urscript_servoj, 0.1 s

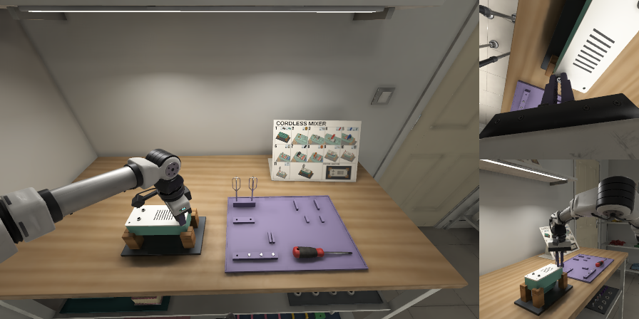R joints -73 111 93 123 74 76 -163, 636 77 140, 0 0 -100, 90 44 0, 8. Torso joints 681. Base. Camera 255 -21 638, 78 -19 -60, -24 -97 0
servoj([-1.2776, 1.9387, 1.6241, 2.1447, 1.2830, 1.3290, -2.8456])
rq_move(237)
set_torso([0.681])
set_base([0.000, 0.000, 0.0000])

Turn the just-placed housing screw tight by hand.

servoj([-1.2776, 1.9379, 1.6208, 2.1453, 1.2826, 1.3317, -2.8295])
rq_move(254)
